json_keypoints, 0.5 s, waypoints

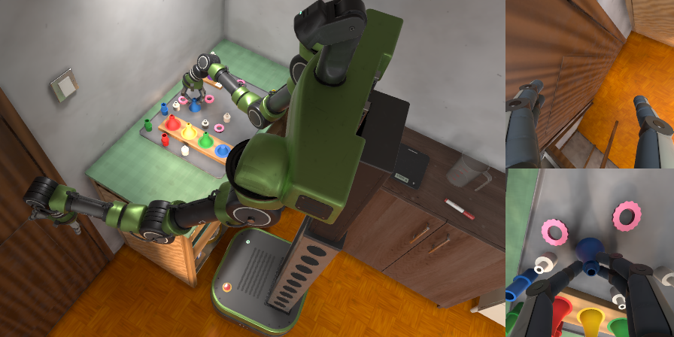R 604 -417 63, 0 0 -100, -91 -41 0, 17, tips 0 -17 146, 12 17 147, -12 16 147. L 707 354 145, 47 10 -88, -86 -18 -48, 126, tips 0 75 145, 12 -74 147, -12 -74 147. Base. Camera 4 596 1325, 14 -53 -84, -92 -39 9
{"right": {"points": [604.1, -416.7, 183.3, 620.6, -409.5, 63.2, 587.1, -424.7, 63.4], "thumb": [0.0, -17.4, 145.7], "index": [11.5, 17.1, 146.7], "middle": [-11.5, 16.1, 147.0]}, "left": {"points": [650.4, 341.7, 250.2, 644.0, 340.7, 109.8, 769.4, 367.1, 180.0], "thumb": [0.0, 75.2, 145.4], "index": [11.5, -74.1, 146.5], "middle": [-11.5, -74.1, 146.5]}, "base": [0.0, 0.0, 0.000]}

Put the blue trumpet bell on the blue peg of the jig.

{"right": {"points": [537.4, -366.3, 238.9, 546.1, -361.0, 118.9, 528.8, -372.9, 118.9], "thumb": [0.0, -10.4, 143.9], "index": [11.5, 11.2, 145.3], "middle": [-11.5, 13.6, 145.6]}, "left": {"points": [650.2, 341.7, 250.3, 644.0, 340.6, 109.9, 769.3, 367.1, 180.2]}, "base": [0.1, -0.1, 0.000]}
